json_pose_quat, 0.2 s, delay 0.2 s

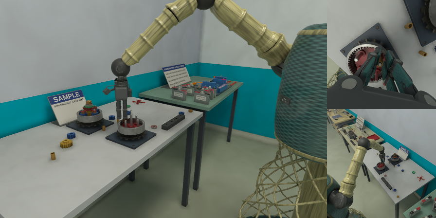R 874 -203 113, 1 -1 -100, 12 -99 1, 15. Base. Camera 715 767 483, -4 -94 -33, -100 3 3
{"arm": {"position": [0.874, -0.203, 0.113], "rotation": [0.003, 0.998, 0.062, 0.003], "gripper": 0.015}, "base": [0.000, 0.000, 0.000]}

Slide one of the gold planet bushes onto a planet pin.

{"arm": {"position": [0.874, -0.202, 0.103], "rotation": [0.006, 0.998, 0.062, 0.006], "gripper": 0.000}}
